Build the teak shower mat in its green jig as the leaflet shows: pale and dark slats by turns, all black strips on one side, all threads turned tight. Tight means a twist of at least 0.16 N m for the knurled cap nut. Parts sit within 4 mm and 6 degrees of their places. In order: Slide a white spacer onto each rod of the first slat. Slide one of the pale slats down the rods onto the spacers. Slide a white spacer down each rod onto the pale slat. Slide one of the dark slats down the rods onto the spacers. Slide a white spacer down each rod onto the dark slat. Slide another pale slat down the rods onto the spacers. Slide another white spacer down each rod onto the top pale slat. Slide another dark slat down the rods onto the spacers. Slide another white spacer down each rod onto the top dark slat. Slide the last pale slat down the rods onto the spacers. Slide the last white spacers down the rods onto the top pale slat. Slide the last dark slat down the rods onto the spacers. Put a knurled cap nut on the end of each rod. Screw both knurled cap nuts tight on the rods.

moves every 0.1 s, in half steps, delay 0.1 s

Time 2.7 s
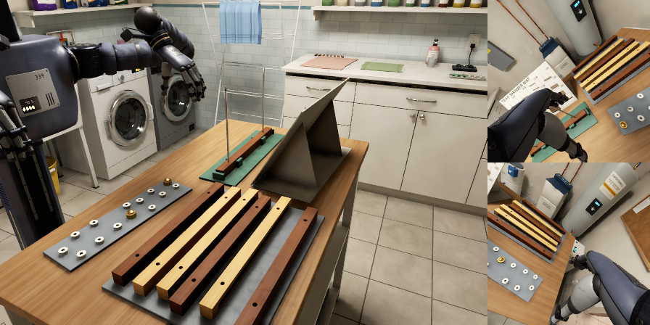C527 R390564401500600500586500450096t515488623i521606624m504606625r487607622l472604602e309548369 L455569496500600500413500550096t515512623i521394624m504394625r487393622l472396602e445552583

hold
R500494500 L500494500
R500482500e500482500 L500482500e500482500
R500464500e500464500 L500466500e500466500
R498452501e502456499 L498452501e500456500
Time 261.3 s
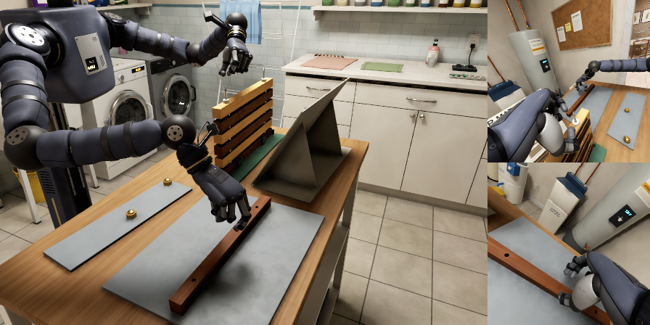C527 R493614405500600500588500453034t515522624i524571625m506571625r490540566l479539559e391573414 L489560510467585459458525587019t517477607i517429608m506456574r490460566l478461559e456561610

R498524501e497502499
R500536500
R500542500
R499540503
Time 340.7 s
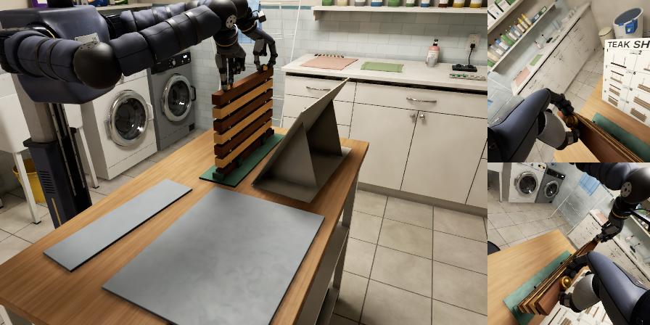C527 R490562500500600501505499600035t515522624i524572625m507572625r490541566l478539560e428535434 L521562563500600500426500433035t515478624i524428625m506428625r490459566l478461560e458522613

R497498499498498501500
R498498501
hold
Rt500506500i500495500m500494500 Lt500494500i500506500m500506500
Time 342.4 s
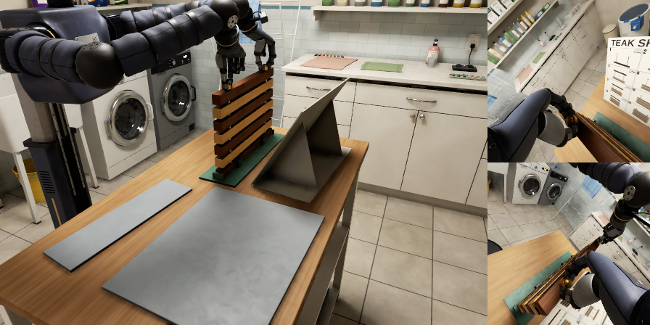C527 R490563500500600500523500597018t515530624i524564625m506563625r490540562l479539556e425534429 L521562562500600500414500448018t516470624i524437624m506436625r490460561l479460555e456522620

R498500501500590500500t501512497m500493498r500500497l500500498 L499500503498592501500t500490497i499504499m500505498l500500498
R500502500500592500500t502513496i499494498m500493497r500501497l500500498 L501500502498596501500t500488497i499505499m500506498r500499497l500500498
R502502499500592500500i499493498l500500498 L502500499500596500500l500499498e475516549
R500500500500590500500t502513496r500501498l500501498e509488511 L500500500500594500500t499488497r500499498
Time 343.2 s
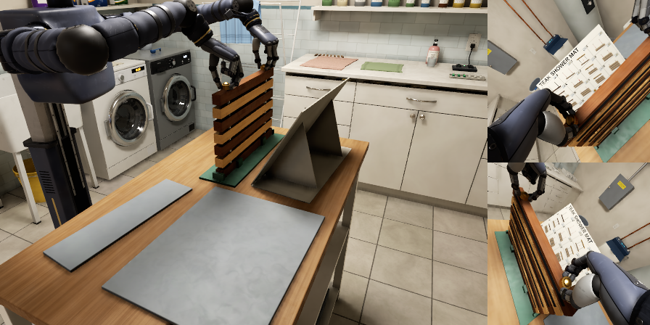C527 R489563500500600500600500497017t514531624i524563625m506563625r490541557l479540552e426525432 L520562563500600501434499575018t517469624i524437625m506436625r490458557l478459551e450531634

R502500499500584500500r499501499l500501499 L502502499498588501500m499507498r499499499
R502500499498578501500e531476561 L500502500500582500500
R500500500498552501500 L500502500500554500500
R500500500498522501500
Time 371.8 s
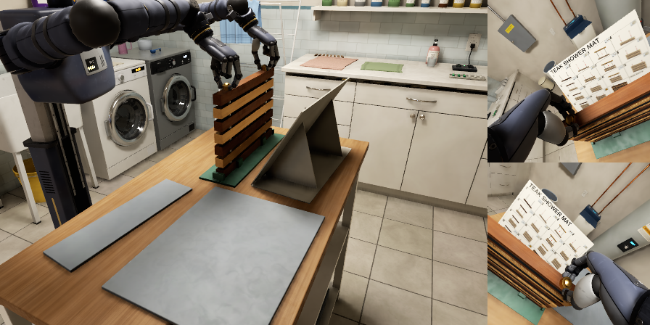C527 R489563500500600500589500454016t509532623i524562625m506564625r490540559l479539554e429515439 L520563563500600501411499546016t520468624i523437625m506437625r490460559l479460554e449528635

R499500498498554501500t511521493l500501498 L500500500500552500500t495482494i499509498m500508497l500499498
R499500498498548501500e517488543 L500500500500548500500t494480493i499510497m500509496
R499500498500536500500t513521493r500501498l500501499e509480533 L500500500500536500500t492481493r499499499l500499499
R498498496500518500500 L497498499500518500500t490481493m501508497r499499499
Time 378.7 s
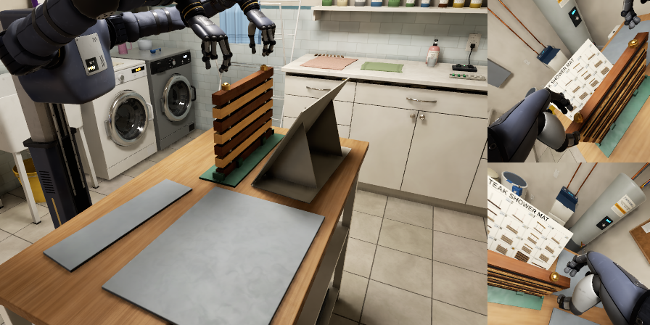C527 R479549502500600500580500441044t514517624i524576625m506576625r490541566l478539559e425501443 L514549569500600500431500572043t515482624i523424625m506423625r490460566l479461559e445525641

R431488511501464502500 L441488557500492500500e447498561
R431490511501462502500 L443488556500492500500
R435490509500464500500 L447490550501494502500
R441490509500466500500 L455490542501494502500
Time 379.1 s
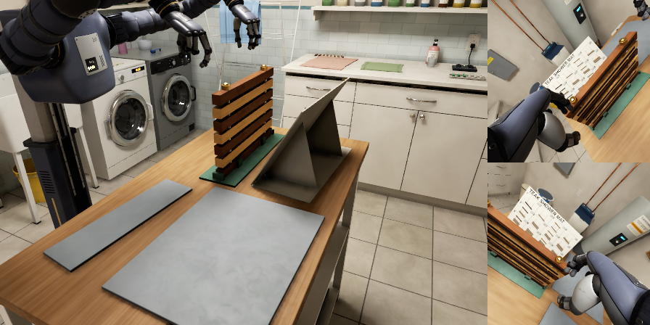C527 R463546504501600500594499466044t514517624i524576625m506576625r490541566l478539559e420500434 L501546581501600500427500568043t515482624i523424625m506423625r490460566l479461559e434526653

R453494506501474502500 L467492531
R469496504501484502500 L480496519500498500500
R486498503501492502500 L491498510500498500500
R496500502
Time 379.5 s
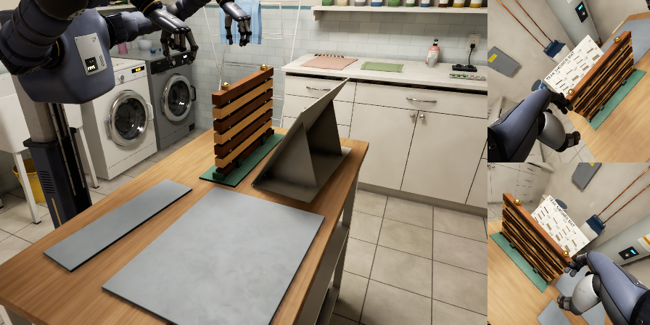C527 R456545506500600500598500479044t514517624i524576625m506576625r490541566l478539559e417501431 L496545586501600500425501566043t515482624i523424625m506423625r490460566l479461559e429526657

hold
R499500498500500500500
hold
R500500500
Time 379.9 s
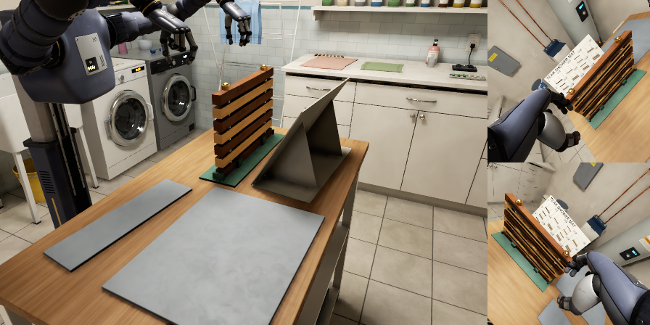C527 R456545505500600500598500479044t514517624i524576625m506576625r490541566l478539559e417501431 L496545586500600500425500566043t515482624i523424625m506423625r490460566l479461559e429526657

hold
hold
hold
hold
hold
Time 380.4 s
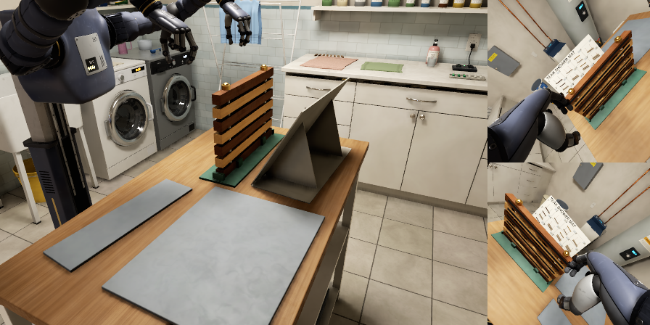C527 R456545506500600500598500479044t514517624i524576625m506576625r490541566l478539559e417501431 L496545586500600500425500566043t515482624i523424625m506423625r490460566l479461559e429526657

hold
hold
hold
hold
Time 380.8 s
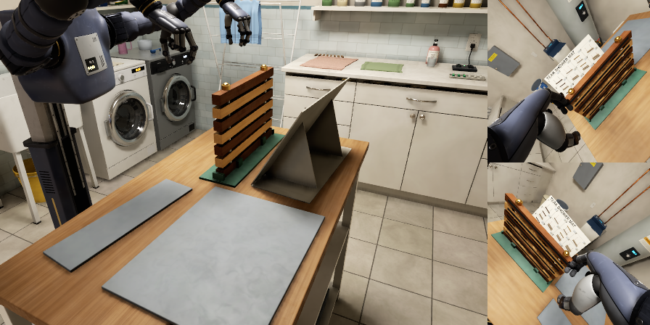C527 R456545506500600500598500479044t514517624i524576625m506576625r490541566l478539559e417501431 L496545586500600500425500566043t515482624i523424625m506423625r490460566l479461559e429526657

hold
hold
hold
hold
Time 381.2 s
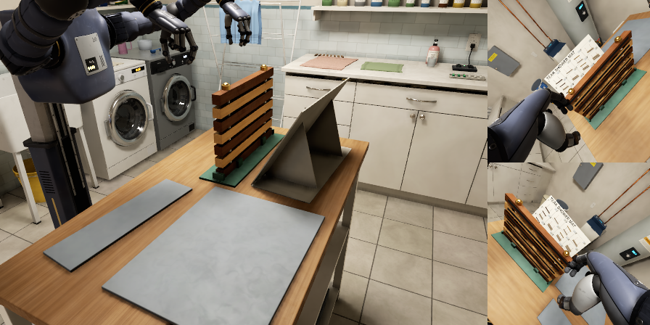C527 R456545506500600500598500479044t514517624i524576625m506576625r490541566l478539559e417501431 L496545586500600500425500566043t515482624i523424625m506423625r490460566l479461559e429526657

done
